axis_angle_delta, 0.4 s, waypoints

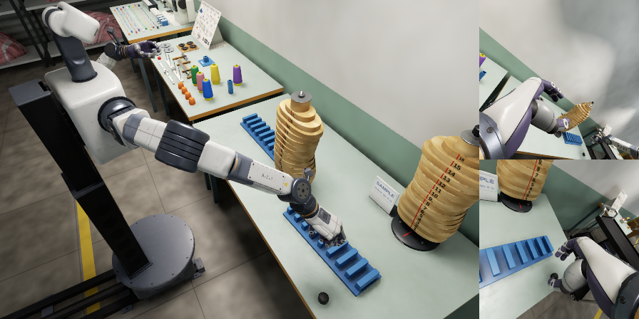R 357 -777 209, 0 0 -100, 45 -89 0, 49, tips 15 15 125, 24 79 125, 6 79 125, -10 40 66, -21 39 60. L 396 252 476, 0 -100 1, -100 0 -8, 44, tips 15 -17 125, 23 -76 126, 6 -77 125, -10 -40 66, -21 -39 59. Base. Camera -110 -998 998, 44 58 -69, 76 -65 -6

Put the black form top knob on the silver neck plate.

right position: -6.2 -8.0 -12.4; rotation: 0.00 0.03 -1.00 11.4; thumb: 0.0 -0.1 0.0; index: 0.0 0.0 0.0; middle: 0.0 0.0 0.0; ring: 0.0 0.0 -0.1; little: 0.0 0.0 0.0
left position: 0.0 0.0 0.0; gripper: 4.5; thumb: 0.0 0.0 0.0; index: 0.0 0.0 0.0; middle: 0.0 0.0 0.0; ring: 0.0 0.0 0.0; little: 0.1 0.0 -0.1
base: 0.0 0.0 0.0
